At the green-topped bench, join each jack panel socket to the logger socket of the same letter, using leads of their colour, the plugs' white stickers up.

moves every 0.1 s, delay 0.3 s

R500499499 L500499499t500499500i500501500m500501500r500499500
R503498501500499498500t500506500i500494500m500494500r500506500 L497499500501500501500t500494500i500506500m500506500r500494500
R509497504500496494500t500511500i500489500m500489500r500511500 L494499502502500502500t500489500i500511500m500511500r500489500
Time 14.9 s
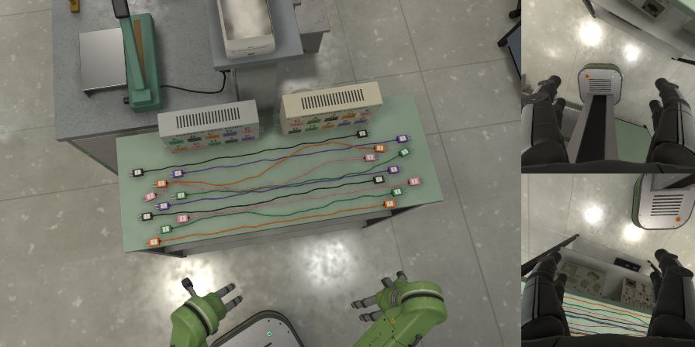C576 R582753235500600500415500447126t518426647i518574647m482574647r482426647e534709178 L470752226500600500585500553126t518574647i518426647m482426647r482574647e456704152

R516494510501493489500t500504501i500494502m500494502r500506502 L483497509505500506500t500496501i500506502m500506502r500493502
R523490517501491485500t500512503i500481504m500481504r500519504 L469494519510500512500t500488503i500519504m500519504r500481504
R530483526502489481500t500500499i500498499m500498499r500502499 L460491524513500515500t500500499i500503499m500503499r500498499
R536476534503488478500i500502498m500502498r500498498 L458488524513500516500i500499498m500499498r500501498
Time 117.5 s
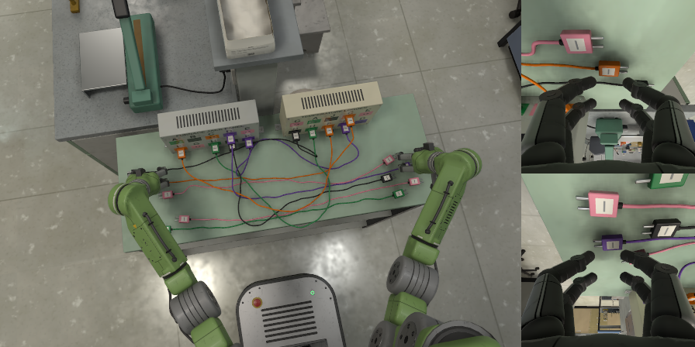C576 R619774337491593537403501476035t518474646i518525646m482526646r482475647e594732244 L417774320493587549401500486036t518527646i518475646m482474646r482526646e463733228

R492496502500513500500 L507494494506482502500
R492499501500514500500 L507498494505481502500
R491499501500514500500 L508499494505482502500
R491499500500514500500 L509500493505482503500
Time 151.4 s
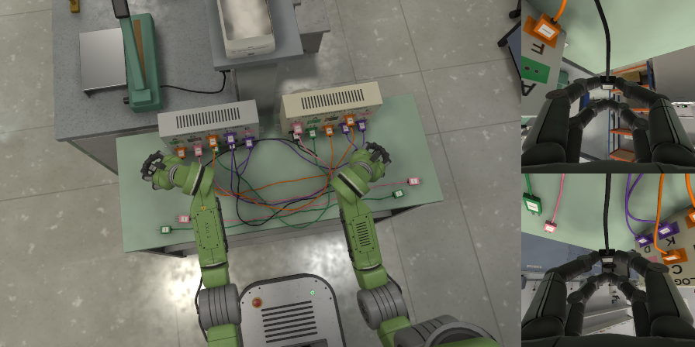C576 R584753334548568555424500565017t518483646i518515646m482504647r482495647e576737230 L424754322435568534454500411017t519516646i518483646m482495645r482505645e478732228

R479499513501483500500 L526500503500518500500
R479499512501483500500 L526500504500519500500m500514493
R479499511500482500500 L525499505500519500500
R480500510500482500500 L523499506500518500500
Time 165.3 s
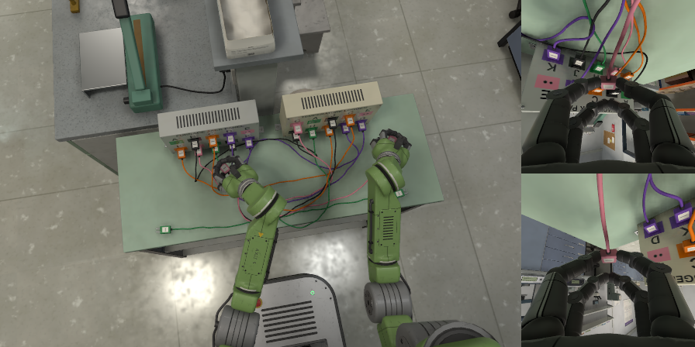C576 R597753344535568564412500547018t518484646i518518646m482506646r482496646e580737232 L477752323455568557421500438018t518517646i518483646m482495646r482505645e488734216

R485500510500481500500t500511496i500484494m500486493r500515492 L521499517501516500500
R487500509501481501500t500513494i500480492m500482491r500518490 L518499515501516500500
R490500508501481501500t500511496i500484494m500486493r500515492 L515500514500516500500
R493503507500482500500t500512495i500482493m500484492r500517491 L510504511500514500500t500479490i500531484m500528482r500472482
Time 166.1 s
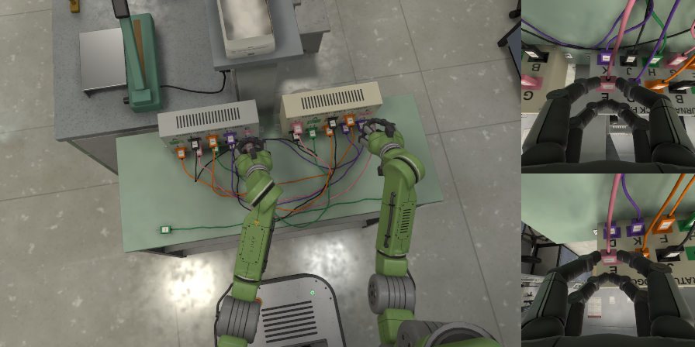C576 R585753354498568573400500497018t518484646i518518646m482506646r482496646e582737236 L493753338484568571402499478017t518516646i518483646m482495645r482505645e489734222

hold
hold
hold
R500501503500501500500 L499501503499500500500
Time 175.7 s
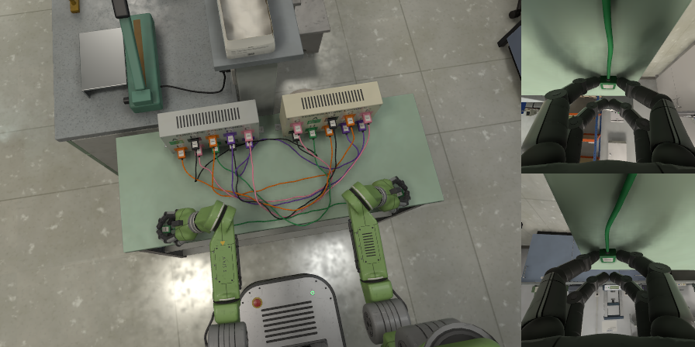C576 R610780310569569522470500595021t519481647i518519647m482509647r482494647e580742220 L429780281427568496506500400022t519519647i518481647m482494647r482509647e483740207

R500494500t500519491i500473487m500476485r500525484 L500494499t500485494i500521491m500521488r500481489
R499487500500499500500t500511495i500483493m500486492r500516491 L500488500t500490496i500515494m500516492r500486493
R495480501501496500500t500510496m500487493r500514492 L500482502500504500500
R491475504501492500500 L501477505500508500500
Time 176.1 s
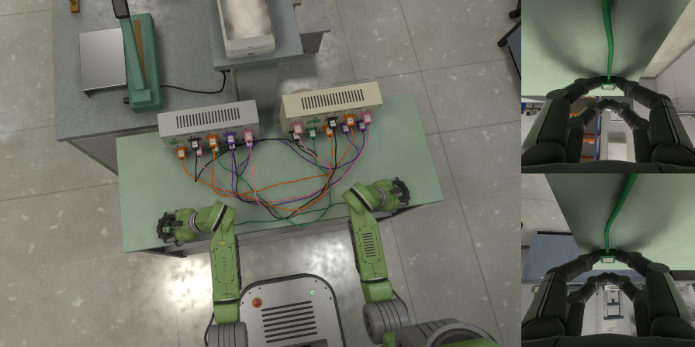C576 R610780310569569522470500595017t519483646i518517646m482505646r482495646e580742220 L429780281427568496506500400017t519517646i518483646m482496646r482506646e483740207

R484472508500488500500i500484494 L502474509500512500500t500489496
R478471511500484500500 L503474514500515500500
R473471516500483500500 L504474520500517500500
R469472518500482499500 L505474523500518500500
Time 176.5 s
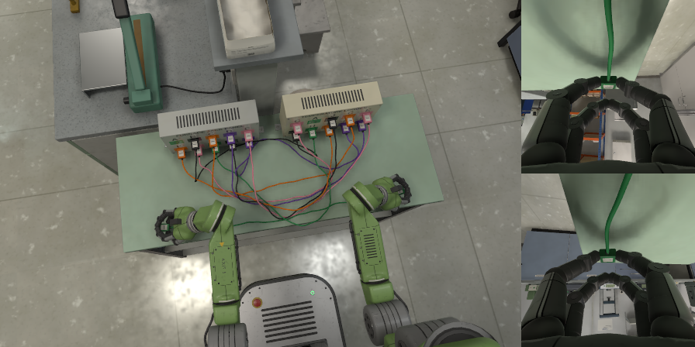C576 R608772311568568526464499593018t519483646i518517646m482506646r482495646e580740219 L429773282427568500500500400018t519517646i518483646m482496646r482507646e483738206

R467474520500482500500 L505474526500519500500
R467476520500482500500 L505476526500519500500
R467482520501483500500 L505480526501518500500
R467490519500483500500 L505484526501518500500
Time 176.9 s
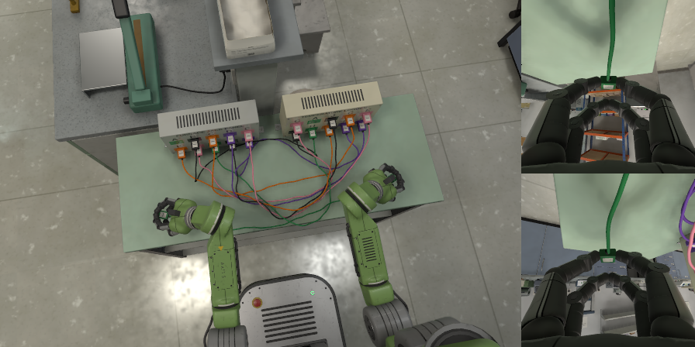C576 R596760318560568542442500582018t519483646i518517646m482506646r482495646e579738220 L431762291429569518476500403018t519517646i518483646m482496646r482507646e483737205

R467496519500482500500 L505491526500518500500t500488495i500517493m500517490r500484492
R468499519500482501500t500514495i500480492m500483491r500518491 L505497526500518500500
R468500519500482501500t500516493i500477489m500479488r500521488 L505499526501519500500t500485494i500520491m500521488r500481489
R467499519501482501500t500519492i500473487m500476486r500524486 L505499526501519500500t500483493i500524489m500524486r500477487
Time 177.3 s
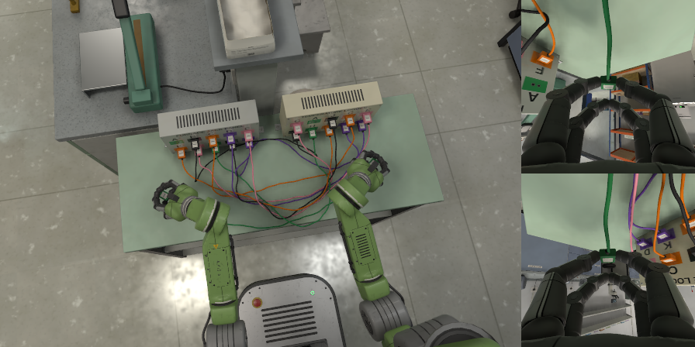C576 R581753327547568556423501564018t519483646i518517646m482506646r482495646e577737225 L433753303437569536450500413018t519517646i518483646m482496646r482507646e482736208

R467499518501482500500t500521490i500470485m500474484r500527483 L505500524500519500500t500480491i500527487m500527483r500474485
R468500518500482500500t500523489i500468483m500471481r500530480 L506500522500519500500t500478489i500530484m500530480r500472482
R469499516500482501500t500524488i500466481m500470480r500531479 L506499520501518500500t500476488i500533482m500532477r500469479
R470499513500482501500 L506500518501518500500
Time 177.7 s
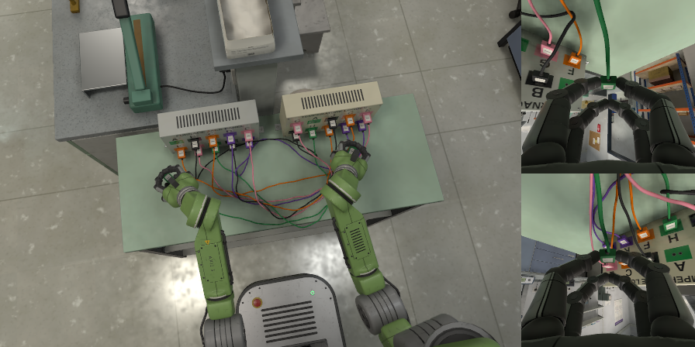C576 R568753335533569565410500544018t519483646i518517646m482506645r482495646e575737228 L435752314447569550431500428018t519517646i518483646m482496646r482506646e481736212

R475500511501482500500 L504500514500518500500t500477489m500532478r500469480
R480501509501482500500 L503501511500519500500
R486503508500483501500 L502503509500518500500t500480490i500530485m500529481r500472483
R492506506500484501500 L501505507501516500500t500483492i500526488m500525485r500476486
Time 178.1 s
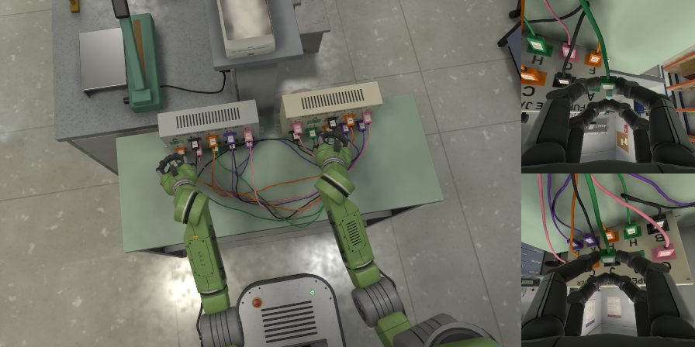C576 R552753344512569572401500516017t519484646i518516646m482506645r482496645e573736232 L438753326465568564412500452017t519516646i518483646m482497646r482506645e479736215

R497506504500488500500t500518493i500474488m500477487r500524486 L501505504501512500500t500489496i500517493m500517491r500484492
R499504502500492500500t500515494i500477490m500480490r500520489 L500504502500508500500t500490496i500515494m500515492r500486493
R500501501t500510496i500484494m500487494r500514493
Rt500511496
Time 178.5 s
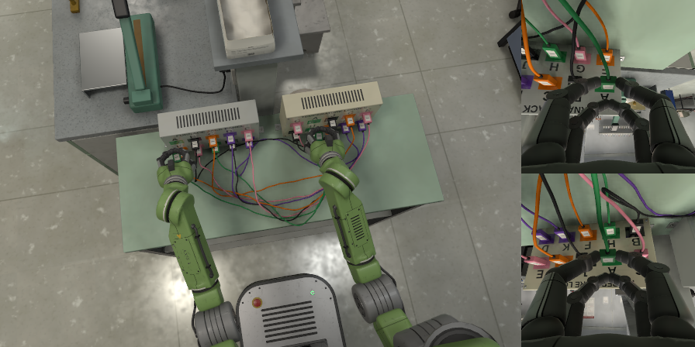C576 R545754348495569573400500494017t519484646i518516646m482506645r482496645e574737234 L439754330480569570404500473017t519516646i518483646m482497646r482506645e476736217

Rm500486493
hold
hold
hold
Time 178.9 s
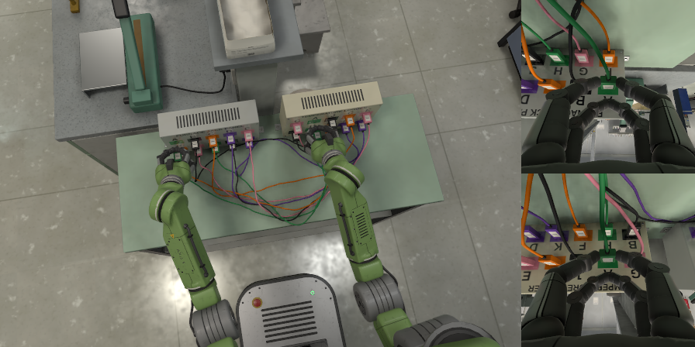C576 R544756349488569572401500483018t519483646i518517646m482506646r482496646e574737234 L440755331488568572401500483018t519517646i518483646m482496646r482507646e475736218

R501500499 L501499499
L502499499
hold
R501499499
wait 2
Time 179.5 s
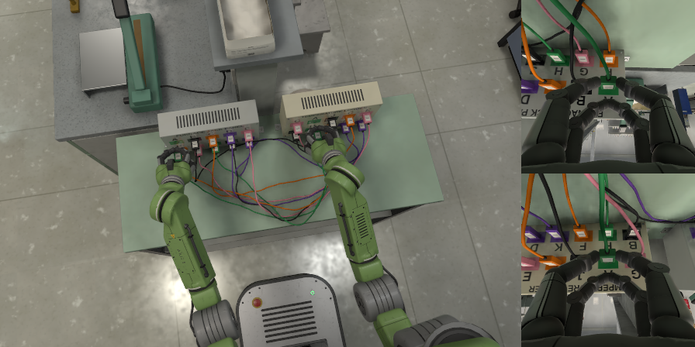C576 R544756349488569572401500484018t519483646i518517646m482506646r482496646e574737234 L440755331487568572401500483018t519517646i518483646m482496646r482507646e475736218

R500501503 L499502503
R499503507499500500500 L497504506
R499503508 L498504507
R499501507 L499500506
R499499505 L499499505
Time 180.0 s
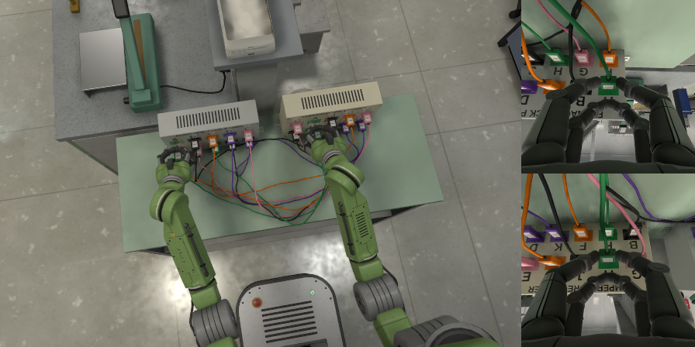C576 R544756350488569572401500484018t519483646i518517646m482506646r482496646e574737235 L440756332487568572401500483018t519517646i518483646m482496646r482507646e475736218

R500498504502501500500 L499498504502500500500
R500499502508501501500 L500499502508500501500
R500500500515500503500 L501500500515500502500
R501500498519499503500t500513495i500482493m500484492r500516492 L501500498519500503500
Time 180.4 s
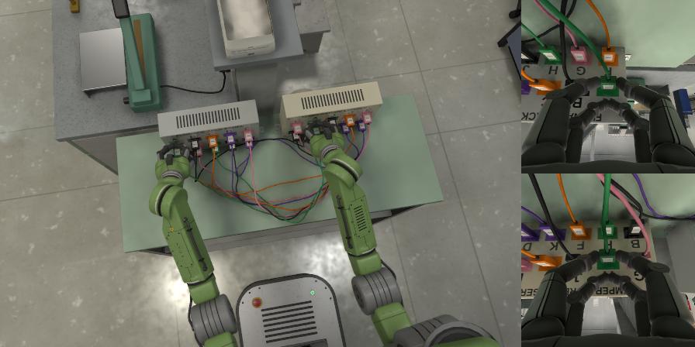C576 R544757353488569571401500484018t519483646i518517646m482506646r482496646e573737238 L439757335488569572401500483018t519517646i518483646m482496646r482507646e474736221

R501500496520500503500 L501499497520500503500t500488496i500517493m500517491r500484492
R501500496520500503500 L501500497519500503500
R500500497518500503500 L501501497518500503500t500490496i500516494m500515492r500485493
R500500499512500502500t500512496i500484494m500486493r500514493 L500500499512500502500
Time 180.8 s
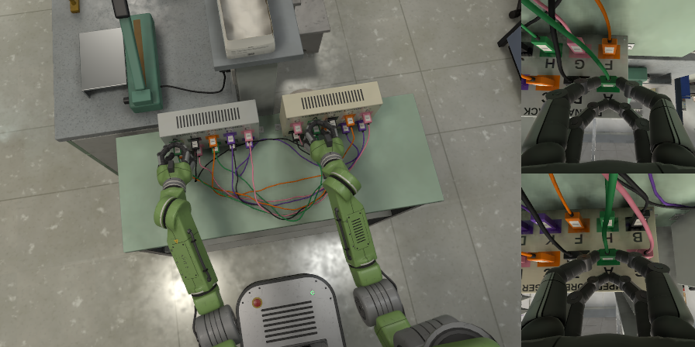C576 R544757354486552584401500484018t519483646i518517646m482506646r482496646e575742231 L439757336486551585401500483018t519517646i518483646m482496646r482507646e476741214

R500500501 L500499501
R500499504 L499498504
R499498506 L499499506
R499499508 L499499507
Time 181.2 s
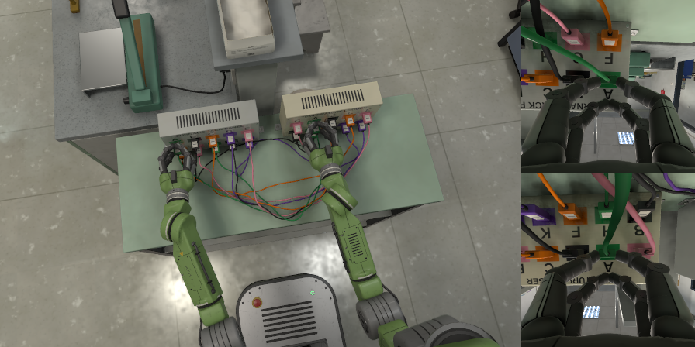C576 R544756354485533593401500484018t519483647i518517646m482506646r482495646e578747223 L439756336484532593401500483018t519517646i518483646m482496646r482507646e479747207

R499500509t499514494i500481492m500483491r500518490 L499500509t499487495i500519493m500519490r500482491
R498499509t499517493i500477490m500479489r500521488 L499500509t499485493i500523490m500522487r500479488
R498499510t500518492i500474488m500476486r500524485 L499500510t499483493i500526489m500525485r500476486
R498499510t500521491i500471486m500473484r500527483 L499500511t500480491i500529486m500528481r500473483
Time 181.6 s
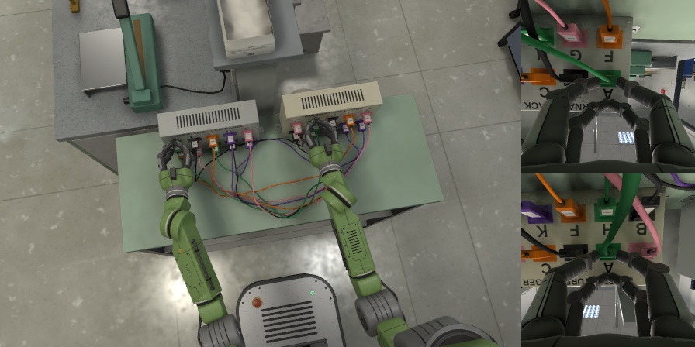C576 R543756356485533593401500484018t519483646i518517646m482506646r482495646e577747225 L438756338484532593401500483018t519517646i518483646m482496646r482507646e478747209

Rt500523489i500468484m500471481r500530480 Lt500478490i500532484m500531479r500470481
R499499506t499524488i500466482m500469480r500531479 L499500506i500533483m500532478r500469480
R500499502 L500500503t500477489
L500500503
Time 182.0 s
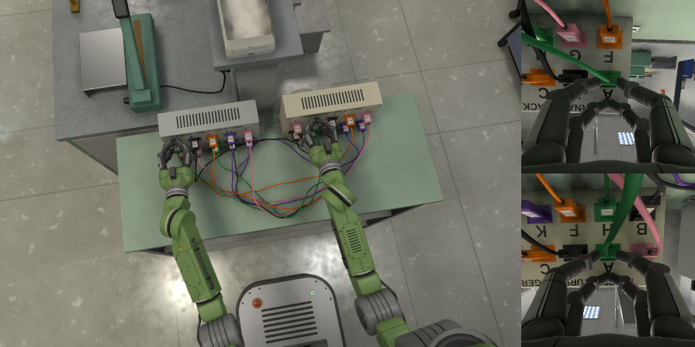C576 R543756356485533593401500484017t519484646i518516646m482506645r482496645e577747227 L438756338484533593401500483017t519516645i518483645m482497646r482506645e478746210

hold
hold
hold
R499499502t500512495i500482493m500483491r500517491 L500500503t500488496i500518493m500517491r500483492
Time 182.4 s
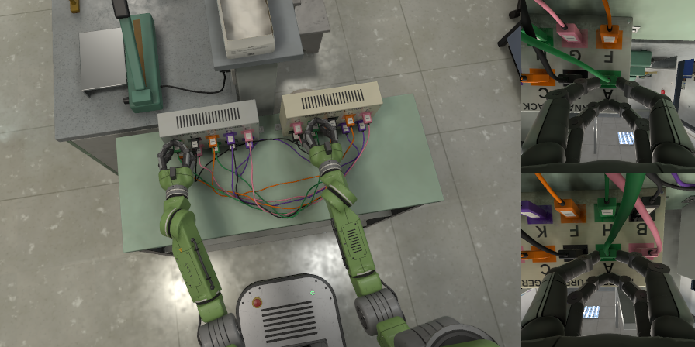C576 R543756356485533593401500484017t519484646i518517646m482506645r482496645e577747226 L438756338484533593401500483017t519516645i518483645m482497646r482506645e478746210

R500499501t500499500i500499500m500499500r500501500 L500499502t500499500i500501500m500501500r500499500
R500498501i500501500m500501500r500499500 L500499501t500501500i500499500m500499500r500501500
R500498499500500500500t500499500i500501500m500501500r500499500 L501498499t500501500i500499500m500499500r500501500
R501497496498500500500t500499500i500501500m500501499r500499499 L502497495498500500500t500502500i500499500m500499499r500501499
R502495491495500500500t500498500i500502500m500502500r500498500 L503495490495500499500t500502499i500498499m500498499r500502499
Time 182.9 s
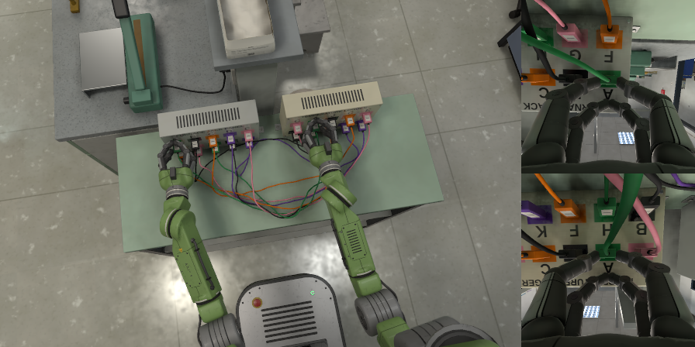C576 R543756356485533593401500484018t519483646i518517646m482506646r482495646e577747225 L438756338484532593401500483018t519517646i518483646m482496646r482507646e478747209

R503492485492500499500t500491500i500509500m500513500r500487500 L504491483491500498500t500510500i500491500m500488500r500513500
R504489480490499498500t500486500i500514500m500521501r500478501 L506487478487500498500t499516501i500486501m500476501r500521501
R506485477487499498500t500483500i500517500m500524500r500475500 L511482475484500498500t499517501i500484501m500474501r500523501
R508482476485500498500t500490500i500511500m500517500r500482500 L516477475483500497500t499509501i500490501m500481500
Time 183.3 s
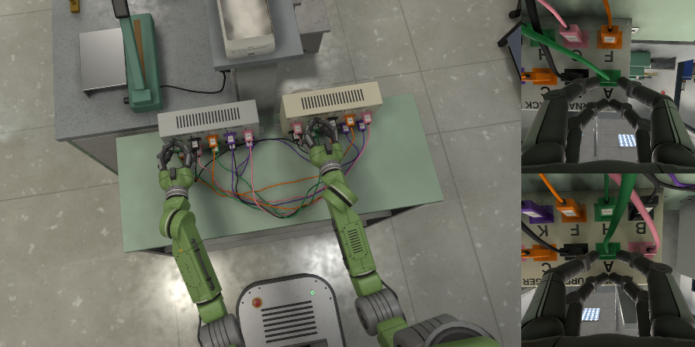C576 R543756355485536592401500484023t519480646i518520646m482508646r482493646e577746225 L439755336485536592401500483023t519520646i518480646m482494646r482509645e479746208

R512477476485500498500t500497500i500504500m500509500 L524474477485500497500t500502500i500496500
R516474477486500498500t500501500 L530472480487500498500t500498500
R520471478489500498500t500502500 L536473483490500499500
R522471480491500498500 L539474486493501499500e504492504
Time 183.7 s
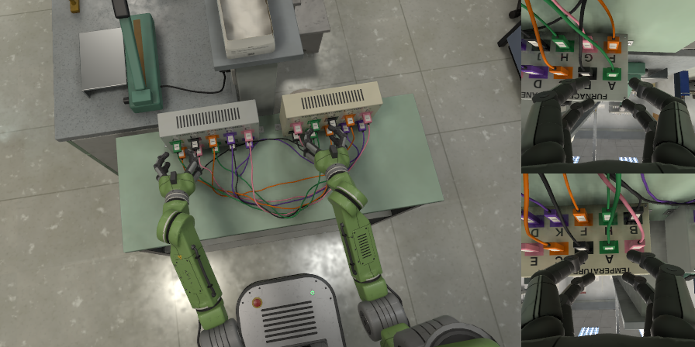C576 R546750345486552584401500483056t519463646i518535646m482532646r482469647e578742223 L443749326486555583401500483056t518537647i518465647m482469647r482532646e480740207

R522474484494500499500e502490504 L538477489495501499500e504497505
R520478488497500499500e501496504 L534480492e504498505
R516484492e501499503 L526487494e503500505
R511489494499500500500e501498502 L518491496e502500504
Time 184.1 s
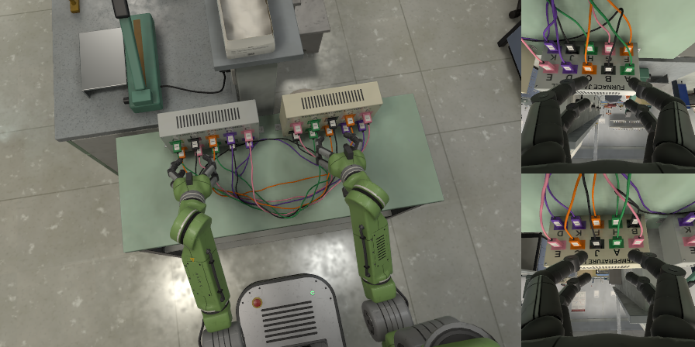C576 R554739335487566574401500483055t519465646i518536646m482535646r482465646e578735224 L458738318487566574401500483055t518535647i518465647m482465647r482535646e481734207

R506494496e501498501 L509495498e501499503
Re500498500 L503497499e500499502
Le500500501
hold
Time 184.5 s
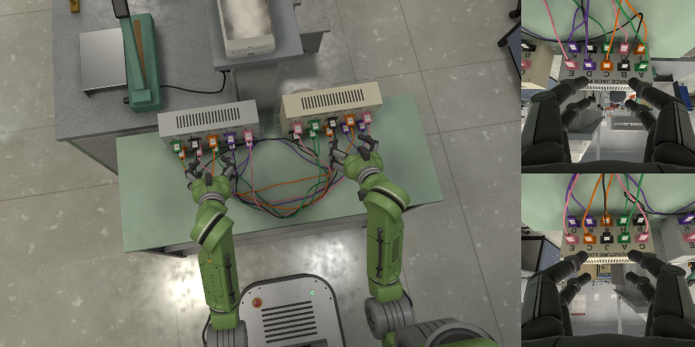C576 R561732332487568572401500483055t519465646i518536646m482535646r482465646e579734224 L469732316488568572401500483055t518535647i518465647m482465647r482535646e483734208

hold
hold
hold
hold
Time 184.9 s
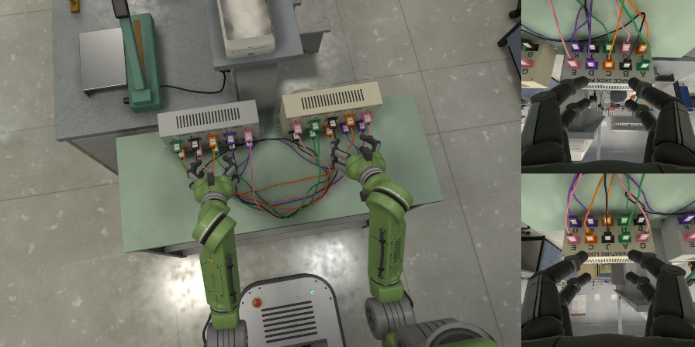C576 R561731331487568572401500483055t519465646i518536646m482535646r482465646e579733224 L470731316488568572401500483055t518535647i518465647m482465647r482535646e483734209

hold
hold
hold
hold
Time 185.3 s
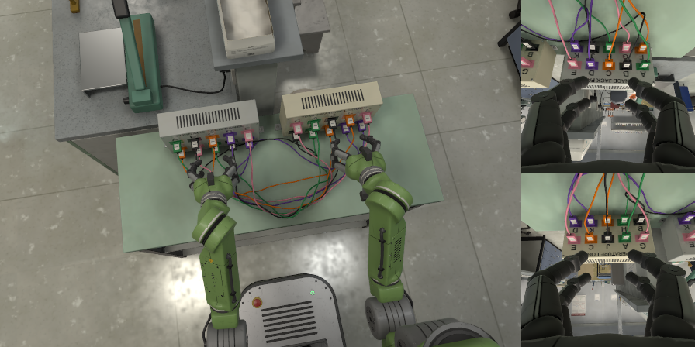C576 R561731331487568572401500483055t519465646i518536646m482535646r482465646e579733224 L470731316488568572401500484055t518535647i518465647m482465647r482535646e483734209

done
